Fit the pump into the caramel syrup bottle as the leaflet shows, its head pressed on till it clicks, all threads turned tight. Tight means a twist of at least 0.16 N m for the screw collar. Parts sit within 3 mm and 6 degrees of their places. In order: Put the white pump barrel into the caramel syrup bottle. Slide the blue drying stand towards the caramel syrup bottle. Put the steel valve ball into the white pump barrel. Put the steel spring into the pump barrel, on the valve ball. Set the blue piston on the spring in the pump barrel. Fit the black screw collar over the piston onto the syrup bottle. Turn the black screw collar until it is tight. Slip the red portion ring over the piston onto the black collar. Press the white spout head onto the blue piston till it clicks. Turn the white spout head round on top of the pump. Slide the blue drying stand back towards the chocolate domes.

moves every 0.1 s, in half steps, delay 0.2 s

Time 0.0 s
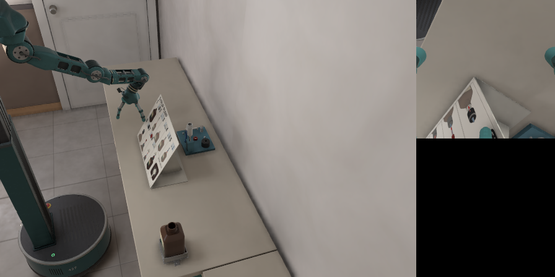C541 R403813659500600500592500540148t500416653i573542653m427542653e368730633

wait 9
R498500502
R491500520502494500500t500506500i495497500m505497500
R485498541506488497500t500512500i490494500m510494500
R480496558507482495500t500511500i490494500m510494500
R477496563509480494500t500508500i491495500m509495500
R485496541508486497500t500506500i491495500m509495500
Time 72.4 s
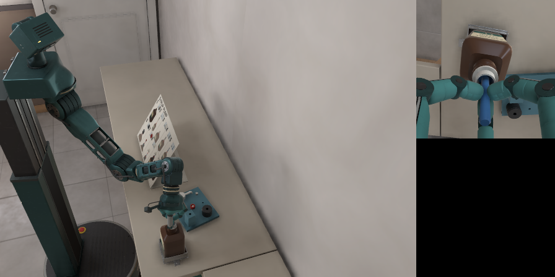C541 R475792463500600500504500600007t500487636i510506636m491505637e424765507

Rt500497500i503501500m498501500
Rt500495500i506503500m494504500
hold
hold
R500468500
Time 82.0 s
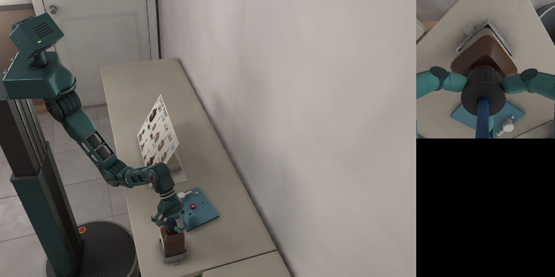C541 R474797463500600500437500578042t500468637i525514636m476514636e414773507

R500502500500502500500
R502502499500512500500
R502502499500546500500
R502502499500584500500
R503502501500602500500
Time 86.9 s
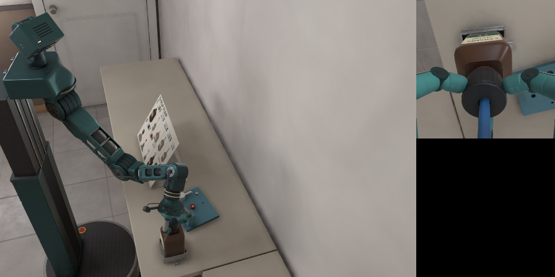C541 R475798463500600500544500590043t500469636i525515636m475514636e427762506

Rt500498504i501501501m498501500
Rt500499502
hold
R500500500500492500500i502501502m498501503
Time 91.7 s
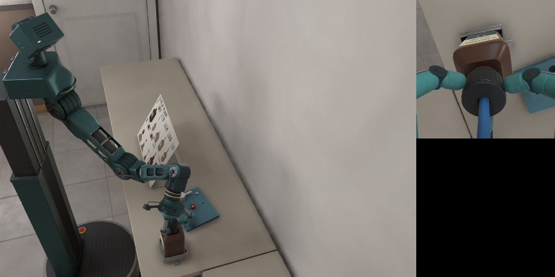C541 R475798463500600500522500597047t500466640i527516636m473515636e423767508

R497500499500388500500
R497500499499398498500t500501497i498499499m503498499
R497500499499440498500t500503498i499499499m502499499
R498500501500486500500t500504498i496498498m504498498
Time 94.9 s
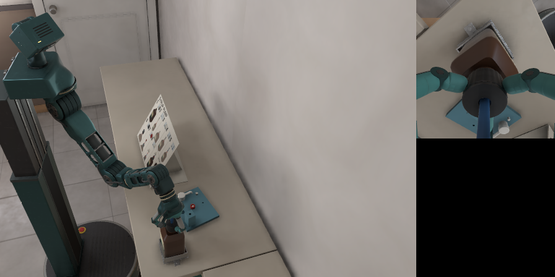C541 R474799463500600500443500582043t500469637i525515635m475514635e415773507

R501498502500614500500
R501498502498614501500
R501498502498606501500t500504498i496498498m504498498
R501498502498564501500t500501500i499499500m501499500
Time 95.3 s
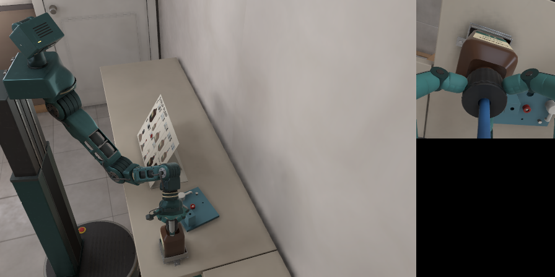C541 R474799463501600500521500598042t500469636i525514635m475514635e423766507

R500498500501520502500t500500501i501500500m499500500
R501498502501498502500t500499502i501501500m499501500
R499498503500486500500t500499502i501501501m498501500
R499500503500448500500t500498503i501501501
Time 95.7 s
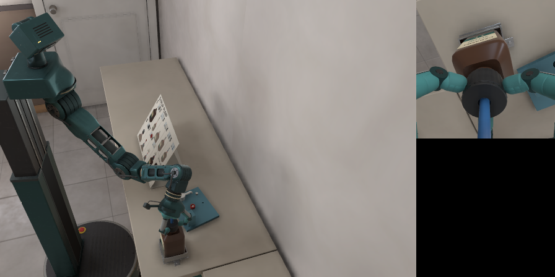C541 R475799463500600500547500588045t500468637i526515636m474515636e427762506

R498502501500410500500t500499502
R497500499500392500500
R497498499500390500500t500501499
R497500499499390498500i502501502m498501503
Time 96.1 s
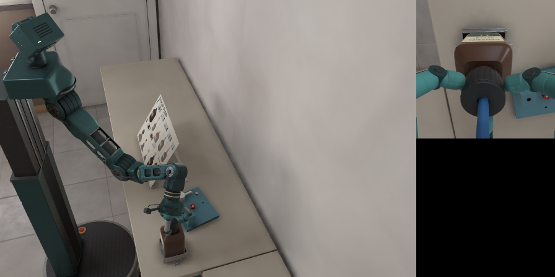C541 R475799463500600500502500600048t500465641i527516637m473516636e420769508

R497500499499396498500t500502497i497498500m502499501
R497500499499436498500t500503497i497498498m502499499
R499500498500482500500t500505497i494497497m505497497
R500500500500504500500t500506497i493496496m506496496
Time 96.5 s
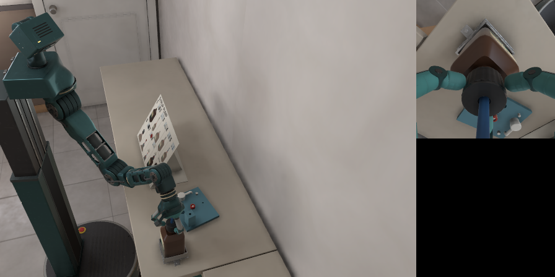C541 R474799463500600500432500574047t500467638i527515637m473516637e413774506

R501500502500514500500
R501500502500550500500t500505497m506497497
R501498502500590500500m505497498
R501498502500610500500
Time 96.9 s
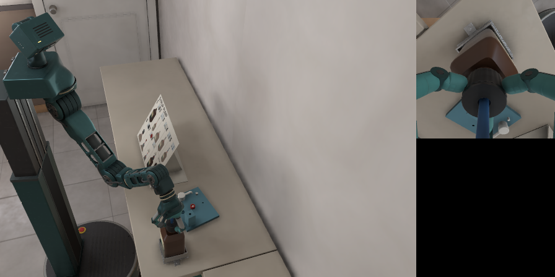C541 R474799463500600500437500577042t500469637i525514636m475514635e415773507

R503498501500612500500
R503498501500612500500
R503498501498602501500t500504498i495497498m504498498
R500498500498560501500t500501499i498499499m501499499
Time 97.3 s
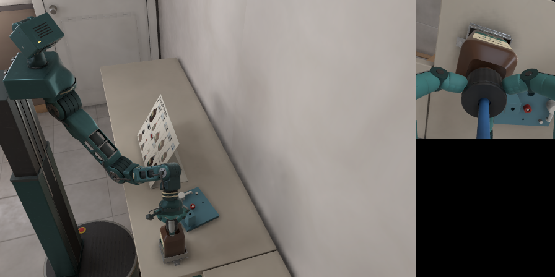C541 R474799463500600500511500599042t500469637i525514636m475514635e423766507

R500498500500514500500t500500501i501500500m499500500
R500498500500496500500t500499502i501501500m499501500
Rt500499502i502501500m498501500
Rt500499503
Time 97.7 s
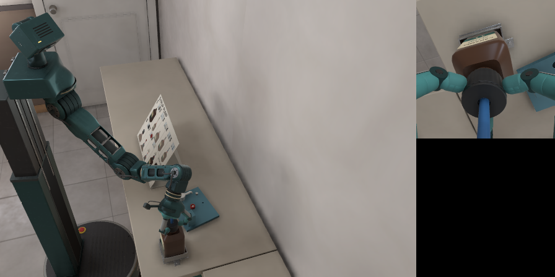C541 R475799463500600500545500589045t500467638i526515636m474515636e426762506

Rt500499502
R500500500500492500500i501501501m499501501
R499500503500454500500t500500499i502501503m498501503
R499500503502412499500
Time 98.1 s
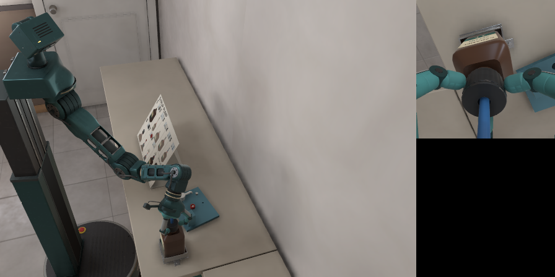C541 R475799463500600499542500591048t500466640i527516636m473516636e426763507

R496500500500392500500
R496500500500388500500t500500499
R497500499500388500500
R499500498500398500500t500501498i498499497m502499498
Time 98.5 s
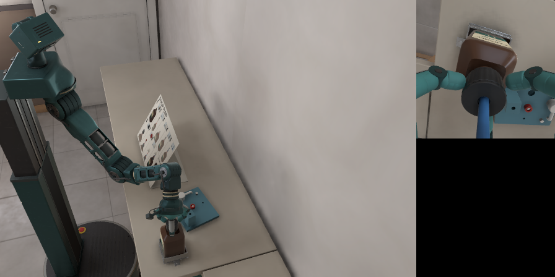C541 R474799463500600500471500596051t500466639i529517639m471517639e418771508

R499500498499438498500t500501499i496498497m504498498
R498500501499482498500i496498498m504498498
R499500503500504500500t500502499i499499499m501499499
R501500502501514502500t500505498i496498498m503498498
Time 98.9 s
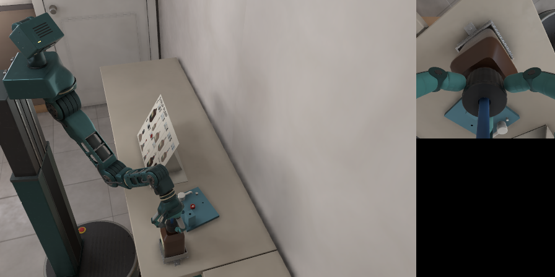C541 R474799462500600499430501572046t500467638i526515637m474515637e413774506

R501500502500550500500t500507497i494497497m506497497
R501500502500590500500m506497497
R501500502500608500500t500506497i494496497
R501500502500612500500
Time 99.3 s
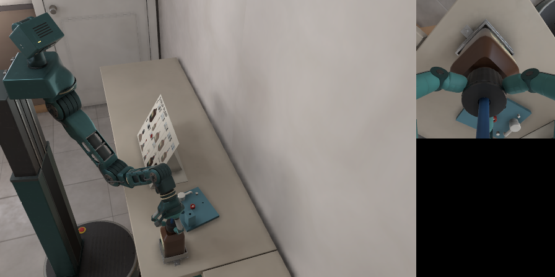C541 R474799463500600500460500592042t500469637i525515636m476514635e416772508

R503498501500614500500
R502498499498604501500t500504498i496497498m504498498
R500498500499562503500t500501499i498499499m501499499
Rt500499501i501500500m499500500
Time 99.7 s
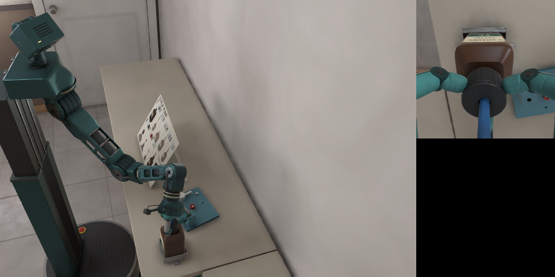C541 R475799463500600500539500592042t500469637i525514635m476514635e425764507

R498498501500498500500t500499502m499501500
R498498501500484500500t500498503i502501500m498501500
R498500501500448500500t500499502i501501501
R498502501500410500500
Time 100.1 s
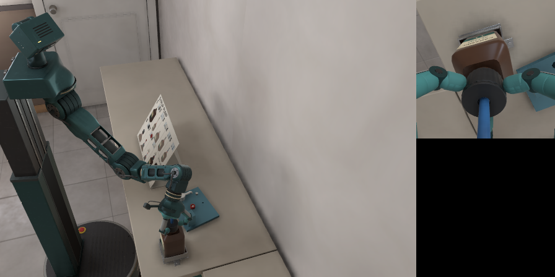C541 R475799463500600500543500590046t500467639i526515636m474515636e426763506

R498500501500392500500i502501502m499501502
R498498501500388500500m498501503
R497500499499388498500i501501502
R497500499499398498500t500501497i498499499m502499499
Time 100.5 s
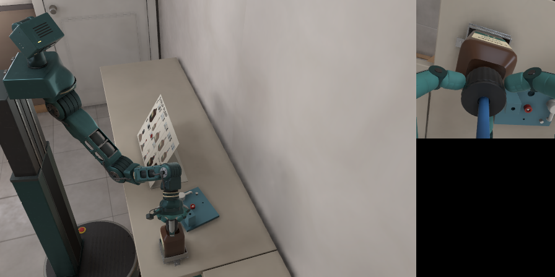C541 R474799463499600500471500596049t500466640i528516638m472516637e418771508

R499500498500438500500t500502497i499499499m501499499
R499500498500482500500t500504497i496498498m504498498
R500500500502504499500t500506498i494497498m506497498
R499500503502516499500t500506497i493496497m506496497
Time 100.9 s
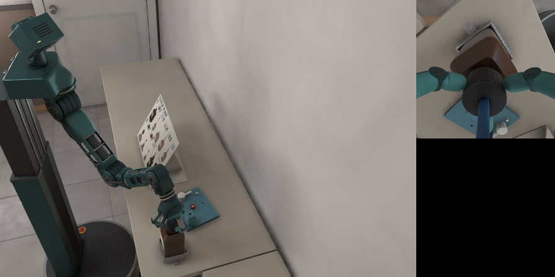C541 R474799462500600500431500572045t500468637i526515637m474515637e413774506

R499500503500550500500t500506497i493496496m506497496
R501500502500588500500
R501500502500608500500m505497497
R501498502498614501500i495497497
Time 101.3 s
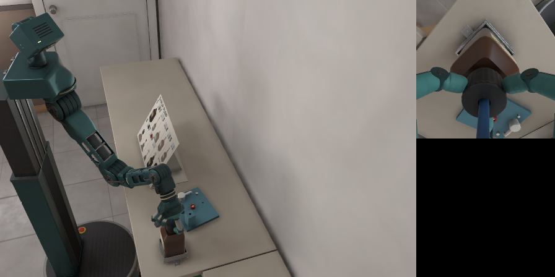C541 R474799463500600501469499595042t500469636i525515636m475514636e416772508

R503498501499614503500
R503498501498606501500t500504498i496498498m504498498
R501498502498564501500t500501499i498499499m501499499
R501498502500518500500t500499501i499500500m499500500
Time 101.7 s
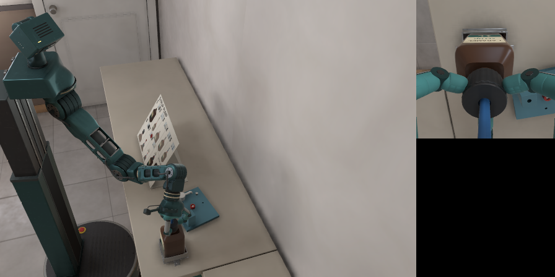C541 R475799463500600500545500589043t500469636i526515636m475514636e425764507

R501498502500496500500t500499502i501500500m499501500
R498498501500486500500t500499503i501501500m498501500
R498500501501448502500i501501500
R498502501501410502500
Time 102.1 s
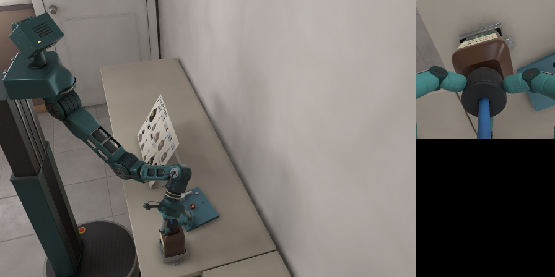C541 R475799463500600500543500590046t500467638i527515636m473515636e426763507

R498500501500392500500
R498498501499388498500t500501499
R497500499500388500500
R497500499500398500500i498499501m502499501
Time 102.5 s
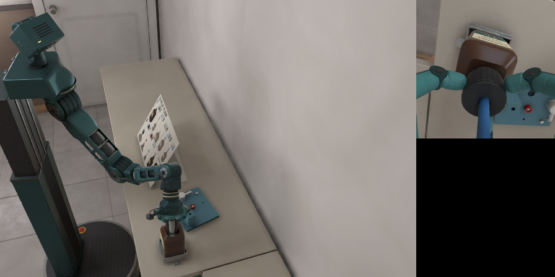C541 R474799463500600500461500592047t500467639i527516636m473516636e418771508

R497500499499442498500t500502498i498499500m501499500
R500500500499488498500t500504497i496498498m504498498
Rt500506496i494496496m506496496
hold
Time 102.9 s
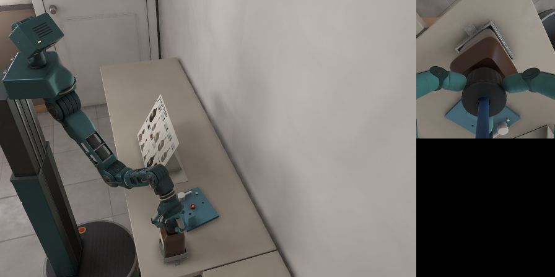C541 R474799462500600499432501574044t500468637i526515636m474515636e413774506

Ri493496497m506497498
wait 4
R501496502
hold
hold
R501498502500546500500
R502498504500592500500
